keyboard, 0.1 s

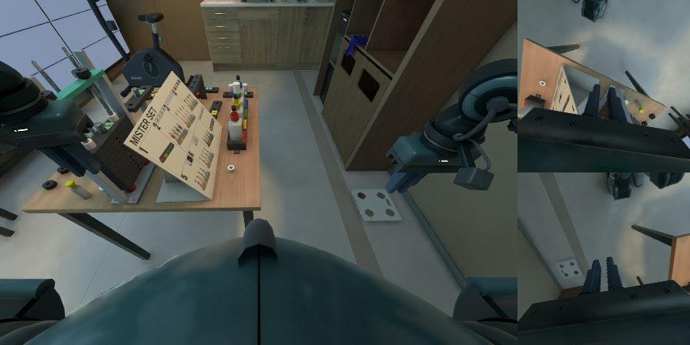R 299 316 226, 0 100 1, -100 0 0, 12. L -329 254 225, -1 100 2, -97 -1 -26, 15. Base. Head 0 50. Camera 547, 0 77 64, 100 0 0

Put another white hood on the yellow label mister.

L> a18 r5 s2 q10 z30
